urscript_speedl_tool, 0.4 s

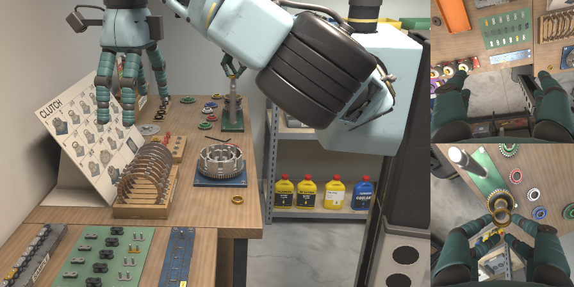R 80 375 1496, -1 100 0, -81 0 59, 28, tips 19 -22 131, 19 21 131, -19 11 127, -19 -11 128. L -120 174 531, 0 100 0, 24 0 97, 112, tips 19 66 131, 19 -66 131, -19 -66 131, -19 66 131. Base. Camera 561, 0 42 91, 100 0 0

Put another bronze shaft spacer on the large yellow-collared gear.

speedl(in_tool([0.001, -0.005, 0.026, -0.01, -0.03, 0.00]), a=5) # right
rq_move(226) # right
set_thumb([0.000, -0.014, 0.005]) # right
set_index([0.000, 0.020, 0.009]) # right
set_middle([0.000, 0.021, 0.008]) # right
set_ring([0.000, -0.020, 0.008]) # right
speedl(in_tool([0.000, 0.000, 0.000, 0.00, 0.00, 0.00]), a=5) # left
rq_move(0) # left
set_thumb([0.000, 0.000, 0.000]) # left
set_index([0.000, 0.000, 0.000]) # left
set_middle([0.000, 0.000, 0.000]) # left
set_ring([0.000, 0.000, 0.000]) # left
set_base([0.000, 0.000, 0.000])
